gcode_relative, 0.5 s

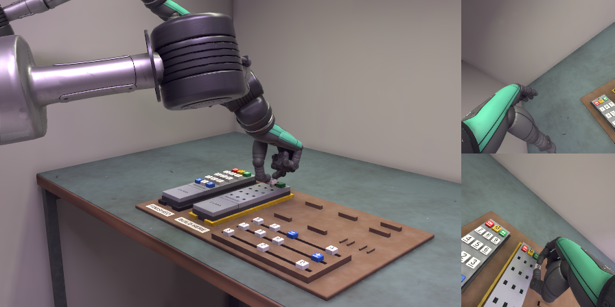R 688 -158 51, -1 1 -100, 100 -4 -1, 3, tips 18 33 107, 19 58 108, 6 44 65, -10 42 58, -21 41 52. L 702 126 279, 0 0 -100, -100 0 0, 96, tips 15 12 123, 21 -106 124, 4 -106 125, -13 -107 122, -28 -104 102. Base. Camera -55 -800 378, 67 69 -26, 71 -70 -1

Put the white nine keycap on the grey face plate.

T1 G91 G1 X4.8 Y4.7 Z-3.3 A0.0 B0.0 C0.0 S0.0
